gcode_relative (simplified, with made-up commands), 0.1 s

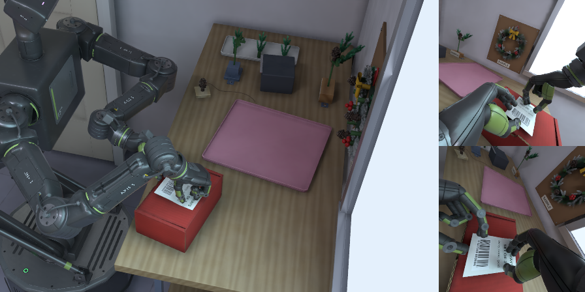R 538 -262 926, -5 -10 -99, 69 71 -11, 21, tips 15 29 124, 24 65 125, 7 65 125, -10 40 66, -22 39 60. L 459 -206 936, 59 -67 -45, -79 -59 -16, 23, tips 15 -27 125, 24 -66 125, 6 -66 125, -10 -40 66, -21 -39 60. Base. Camera 755 -1199 2051, -11 71 -70, 98 20 5

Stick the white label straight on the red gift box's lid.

T1 G91 G1 X0.0 Y0.0 Z0.0 A0.0 B0.0 C0.0 S27.0
T1 M100 (index) -0.9 -0.4 0.9
T2 G91 G1 X0.0 Y0.0 Z0.0 A0.0 B0.0 C0.0 S23.7
